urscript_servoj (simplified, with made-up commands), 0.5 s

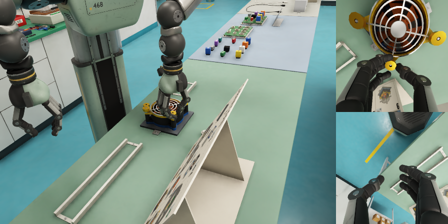R joints 120 80 -123 130 -84 2 66, 366 -385 162, -1 0 -100, 28 96 0, 35, tips 0 -27 145, 23 25 147, 0 25 147, -23 24 147. L joints 98 9 -115 102 -62 3 78, 454 -7 80, -1 -5 -100, 24 97 -5, 19, tips 0 16 143, 23 -7 144, 0 -21 147, -23 -8 144. Torso joints 758. Base. Camera 1059 -462 573, -68 49 -54, 62 78 -8
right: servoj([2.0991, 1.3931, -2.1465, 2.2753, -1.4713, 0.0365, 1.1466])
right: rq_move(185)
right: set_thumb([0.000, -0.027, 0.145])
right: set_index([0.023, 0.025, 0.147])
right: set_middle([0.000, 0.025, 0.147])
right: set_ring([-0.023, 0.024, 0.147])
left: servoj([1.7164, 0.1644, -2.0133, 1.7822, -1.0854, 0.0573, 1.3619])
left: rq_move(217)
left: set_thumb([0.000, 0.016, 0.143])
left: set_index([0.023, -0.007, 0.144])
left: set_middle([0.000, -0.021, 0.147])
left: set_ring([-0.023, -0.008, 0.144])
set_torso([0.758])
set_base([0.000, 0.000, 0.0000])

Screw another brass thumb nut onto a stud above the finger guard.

right: servoj([2.1013, 1.3920, -2.1449, 2.2789, -1.4734, 0.0383, 1.1514])
right: set_middle([0.000, 0.025, 0.146])
right: set_ring([-0.023, 0.024, 0.146])
left: servoj([1.8353, 0.0806, -2.1644, 1.7729, -0.9302, 0.1860, 0.3134])
left: rq_move(246)
left: set_thumb([0.000, 0.011, 0.142])
left: set_index([0.023, -0.009, 0.145])
left: set_middle([0.000, -0.010, 0.144])
left: set_ring([-0.023, -0.010, 0.145])
set_base([0.000, 0.000, -0.0003])
